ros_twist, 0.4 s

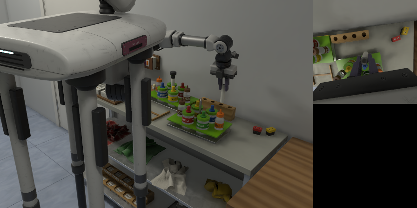R 607 -337 200, 25 -5 -97, -19 -98 0, 19. Base. Camera -710 -616 709, 82 39 -42, 44 -90 2

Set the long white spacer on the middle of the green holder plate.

twist: {linear: {x: -0.117, y: 0.135, z: 0.091}, angular: {x: 0.00, y: 0.00, z: 0.00}}
gripper: {position: 0.000}
cmd_vel: {linear: {x: 0.000, y: 0.000}, angular: {z: 0.000}}
